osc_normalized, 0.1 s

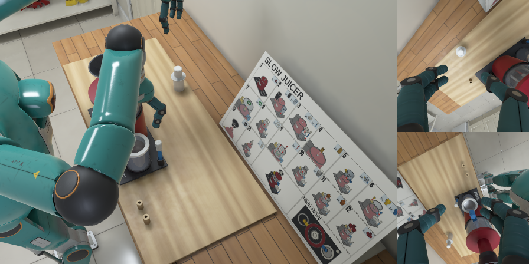R 350 -241 325, -2 1 -100, -94 35 2, 65, tips 0 -42 145, 12 41 147, -12 41 147. L 599 120 312, 1 2 -100, -71 -70 -1, 62, tips 0 43 146, 12 -36 146, -12 -36 146. Base. Camera 217 -823 1007, 28 56 -78, 89 -45 0

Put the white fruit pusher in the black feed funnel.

[0.000, 0.000, 0.000, 0.000, 0.000, 0.000, -0.05, 0.000, 0.000, 0.000, 0.000, 0.000, 0.000, 0.000, 0.000, 0.000, 0.013, 0.007, -0.141, 0.000, 0.000, 0.000, 0.13, 0.000, 0.000, 0.000, 0.000, 0.000, 0.000, 0.000, 0.000, 0.000, 0.000, 0.000, 0.000]
